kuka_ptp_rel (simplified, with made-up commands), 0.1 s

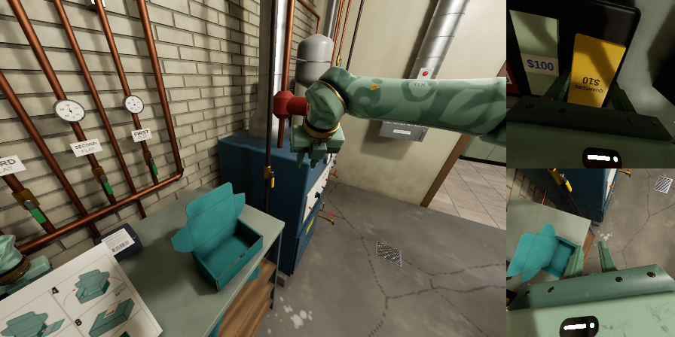R joints 123 24 -102 87 -117 93 35, 571 -104 1267, 48 0 -88, 1 -100 1, 28. L joints 86 79 -121 63 -89 65 17, 339 661 902, 0 1 -100, 83 -55 0, 70. Torso joints 412. Base. Head 5 28. Camera 133 8 1477, 88 8 -47, 9 -100 0

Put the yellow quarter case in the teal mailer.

R: PTP_REL {A1 0.07, A2 0.14, A3 0.02, A4 0.23, A5 -0.02, A6 0.02, A7 0.09}
L: PTP_REL {A1 0.15, A2 0.19, A3 -0.01, A4 0.30, A5 -0.23, A6 0.00, A7 0.17}
L: GRIP(63.8)
